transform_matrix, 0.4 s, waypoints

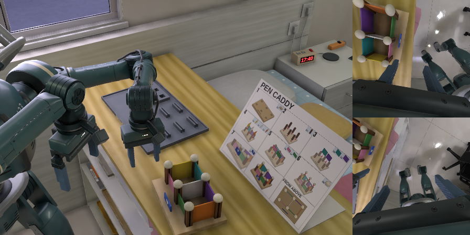R 352 -27 332, 0 0 -100, 0 -100 0, 110. L 412 177 202, 1 -1 -100, -75 -67 0, 60. Base. Camera 799 -563 980, -29 74 -60, 93 37 1
right matrix: 1.000 -0.001 0.000 0.352 -0.001 -1.000 0.001 -0.027 0.000 -0.001 -1.000 0.332; gripper: 0.110
left matrix: 0.666 -0.745 0.011 0.412 -0.745 -0.667 -0.009 0.177 0.014 -0.002 -1.000 0.202; gripper: 0.060
base: 0.000 0.000 0.000

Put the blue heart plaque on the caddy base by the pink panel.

done
